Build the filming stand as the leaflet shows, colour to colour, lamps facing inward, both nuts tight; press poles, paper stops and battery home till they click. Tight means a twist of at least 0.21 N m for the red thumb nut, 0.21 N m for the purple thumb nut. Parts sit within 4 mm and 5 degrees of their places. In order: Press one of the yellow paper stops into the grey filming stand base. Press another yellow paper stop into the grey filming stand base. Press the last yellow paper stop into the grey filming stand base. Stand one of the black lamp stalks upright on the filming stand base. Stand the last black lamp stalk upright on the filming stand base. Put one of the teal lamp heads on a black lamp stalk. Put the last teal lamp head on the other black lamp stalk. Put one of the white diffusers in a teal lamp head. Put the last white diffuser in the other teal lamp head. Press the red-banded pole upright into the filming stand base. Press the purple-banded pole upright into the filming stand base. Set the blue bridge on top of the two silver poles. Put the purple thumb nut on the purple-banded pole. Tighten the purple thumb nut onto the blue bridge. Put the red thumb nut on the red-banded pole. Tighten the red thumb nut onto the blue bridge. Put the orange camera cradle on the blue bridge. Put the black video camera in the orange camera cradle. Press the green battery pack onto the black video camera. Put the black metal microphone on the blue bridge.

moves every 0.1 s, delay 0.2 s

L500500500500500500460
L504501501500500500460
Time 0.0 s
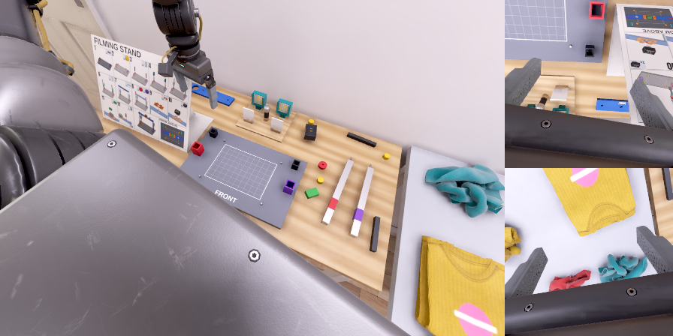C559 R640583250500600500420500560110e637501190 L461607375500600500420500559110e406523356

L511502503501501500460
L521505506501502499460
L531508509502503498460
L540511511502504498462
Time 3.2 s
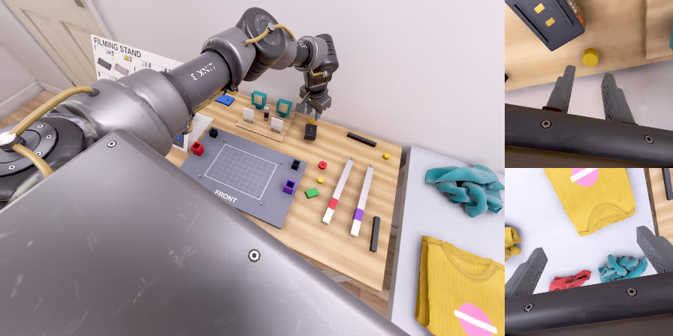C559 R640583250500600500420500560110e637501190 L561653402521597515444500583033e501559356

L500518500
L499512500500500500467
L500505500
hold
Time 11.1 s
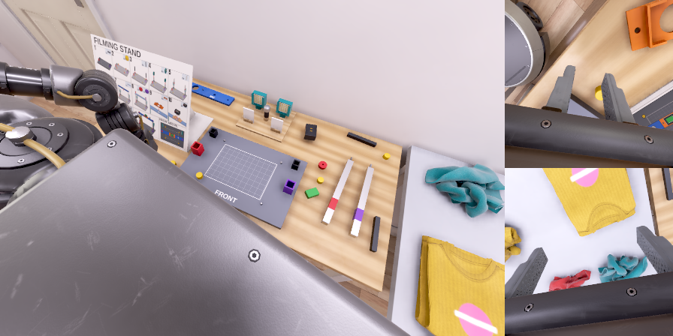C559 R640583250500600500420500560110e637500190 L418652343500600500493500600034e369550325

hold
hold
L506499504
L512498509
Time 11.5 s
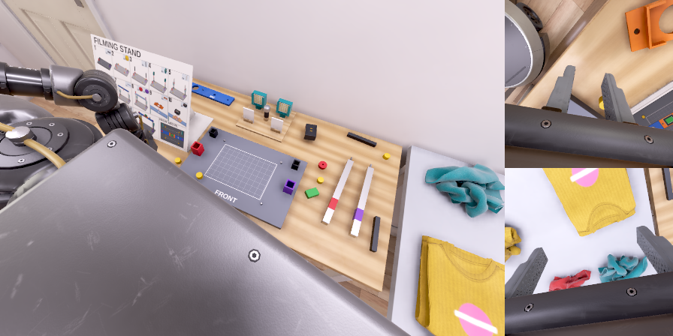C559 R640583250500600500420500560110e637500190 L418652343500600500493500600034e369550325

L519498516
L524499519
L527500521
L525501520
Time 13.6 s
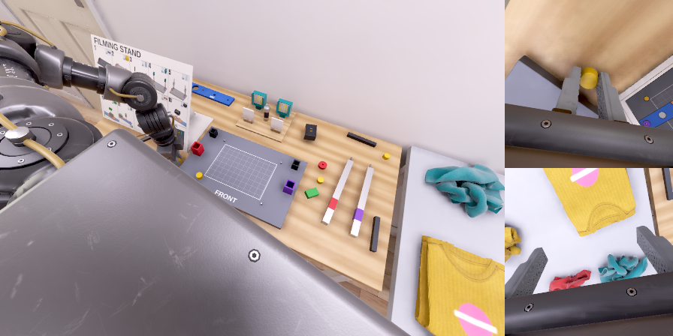C559 R640583250500600500420500560110e637500190 L433662355500600500492500600021e385555345

hold
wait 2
L500493499
L501485498
L506475495
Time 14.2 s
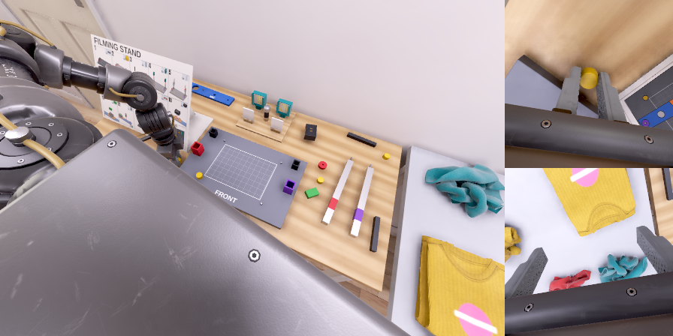C559 R640583250500600500420500560110e637500190 L433662355500600500492500600021e385555345

L513469491
L525467489
L536470491
L547480498
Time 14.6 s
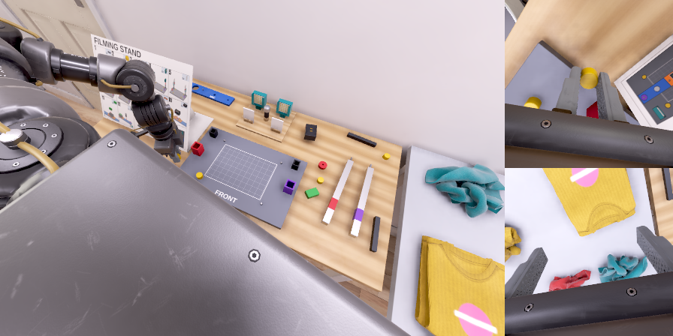C559 R640583250500600500420500560110e637500190 L438650352500600501492499600021e385553344

L552490507
L552497519e552498536
L547499530e547497528
L539502539e540497521
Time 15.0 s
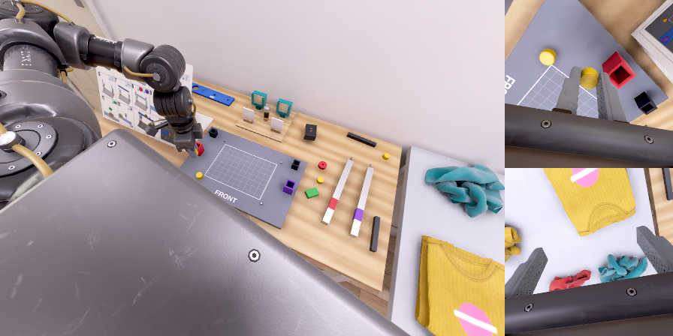C559 R640583250500600500420500560110e637500190 L455644353500600500492500600021e397553355

L531505542
L524511539
L517515530
L510516518
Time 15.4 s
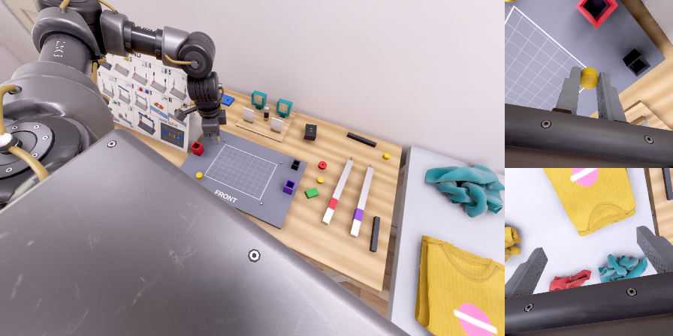C559 R640583250500600500420500560110e637500190 L470646369500600500492500600021e414552364

L504513509
L500508503
hold
hold
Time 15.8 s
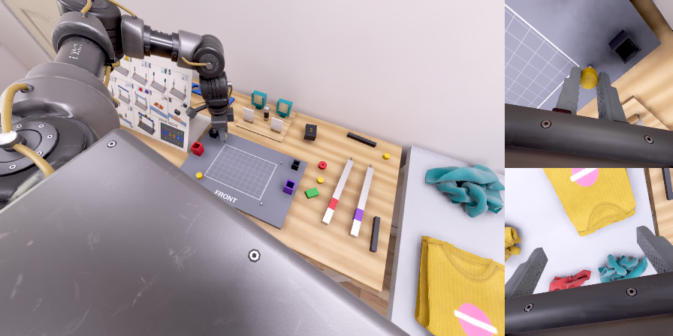C559 R640583250500600500420500560110e637500190 L474652375500600500492500600021e421556366

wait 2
L500502500
L500505500
L500506499
L500506500
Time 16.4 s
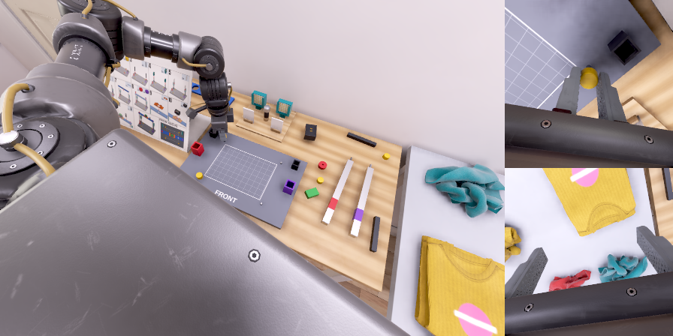C559 R640583250500600500420500560110e637500190 L474653375500600500492500600021e421556366

L500506500
L500506500
L500506500
L500506500
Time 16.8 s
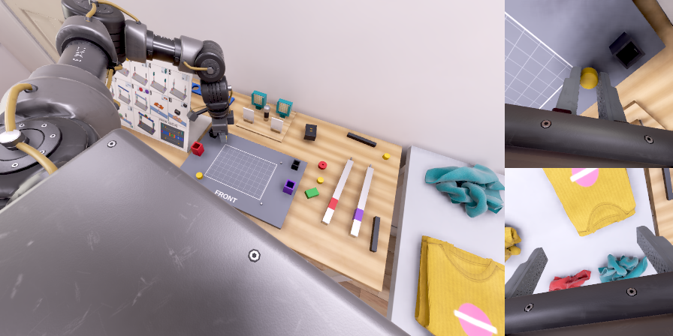C559 R640583250500600500420500560110e637500190 L474655375500600500492500600021e421557366

L500506500
L500506500
L500506500
L500506500
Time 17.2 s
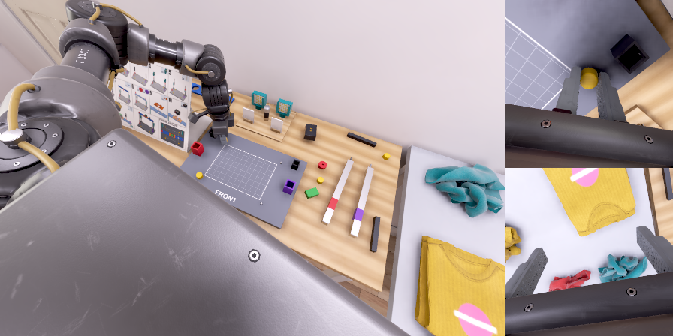C559 R640583250500600500420500560110e637500190 L474657375500600500492500600021e422559366

L500507499
L500508499
L500509499499500500500
hold
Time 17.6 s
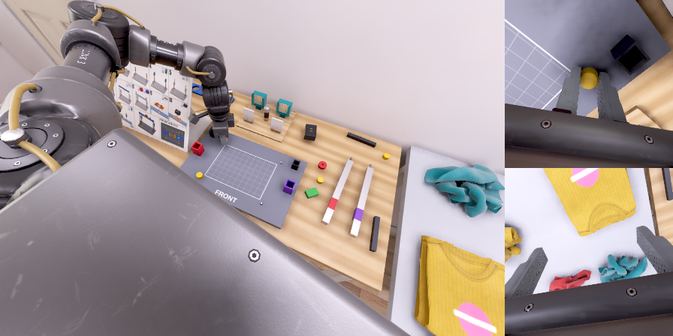C559 R640583250500600500420500560110e637501190 L474658376500600501492499600021e422559367

hold
L500504499
L500500499499500500513
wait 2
L500499499
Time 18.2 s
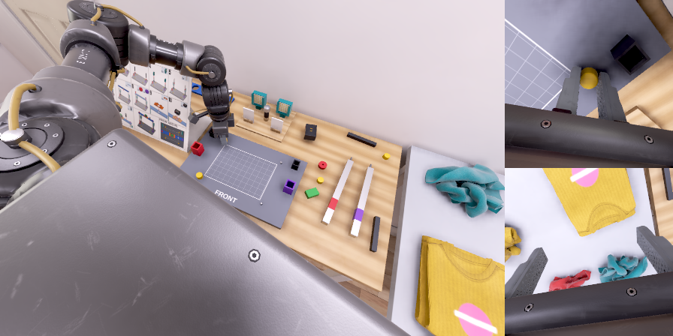C559 R640583250500600500420500560110e637500190 L474658375500600500492500600021e422559366

L500498500
L500492501
L500484501
L499471500500499500500e495481500
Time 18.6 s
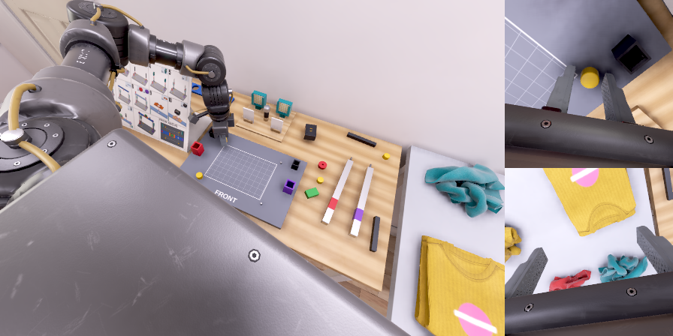C559 R640583250500600500420500560110e636500190 L474657375500600500492500600034e422559367

L498460498500498500500
Re500500499 L497450498500497500500e490470498
L494445497500496500500e490463495
L489443495500495500500e486456492
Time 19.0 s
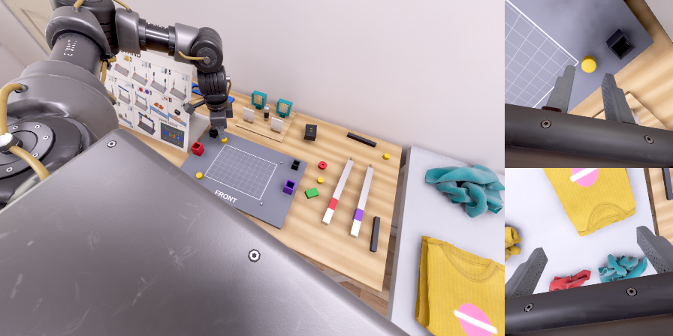C559 R640583250500600500420500560110e637500190 L474645375500600500491500600034e420553366

L484445492499495501500e483456489
L474450488499495501500e473466483
L467458485500495500500e466478478
L464473482500496500500e463491477
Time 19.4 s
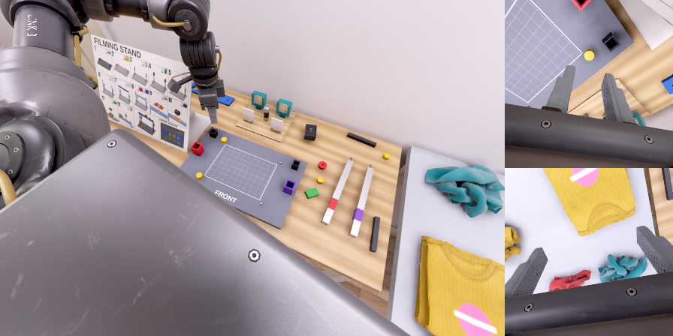C559 R640583250500600500420500560110e636501190 L467620372500600500483500599034e410534361

L466485484499497500500e466500479
L473496488499497501500e475506485
L482502492e484505490
L492503496e494501496
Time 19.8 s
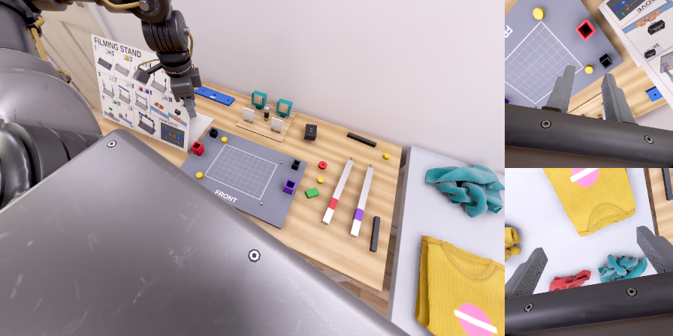C559 R640583250500600500420500560110e637500190 L455612367501600500479500598034e399531354

L498501498
hold
hold
hold
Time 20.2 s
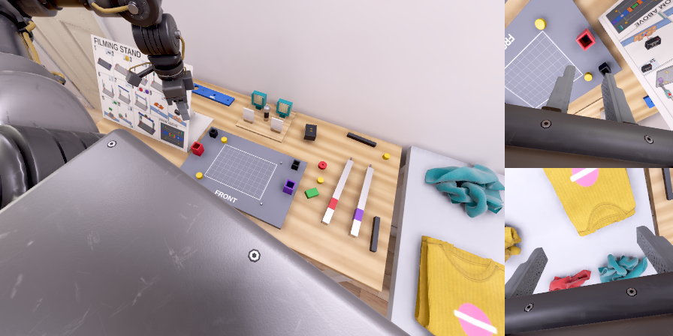C559 R640583250500600500420500560110e636500190 L452613365500600500478500597034e395533352

B500500502
B500500508
B500500517
B500500526
R499499501 L498500500 B500500535
